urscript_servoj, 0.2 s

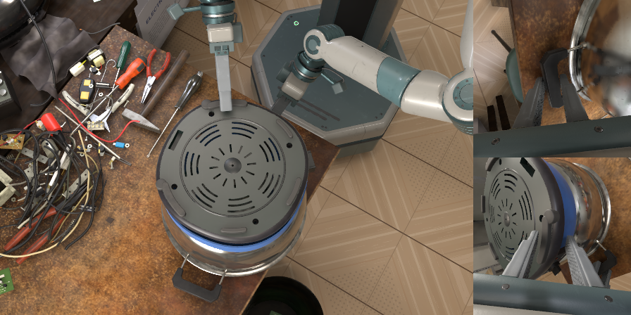R joints 56 34 -58 123 -136 78 126, 633 -48 220, 55 43 -72, -57 -44 -69, 46. L joints 78 23 -115 120 -147 69 -149, 539 18 31, 45 -19 -87, 89 14 43, 26. Torso joints 712. Camera 1084 257 1270, -31 -19 -93, -53 85 0
servoj([0.9789, 0.5926, -1.0141, 2.1460, -2.3675, 1.3608, 2.2060]) # right
rq_move(163) # right
servoj([1.3690, 0.3996, -2.0094, 2.0997, -2.5659, 1.2085, -2.6058]) # left
rq_move(202) # left
set_torso([0.712])

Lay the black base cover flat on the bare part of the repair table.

servoj([0.9756, 0.5919, -1.0145, 2.1440, -2.3733, 1.3547, 2.2047]) # right
servoj([1.3694, 0.3985, -2.0113, 2.1032, -2.5696, 1.2121, -2.6063]) # left
rq_move(255) # left
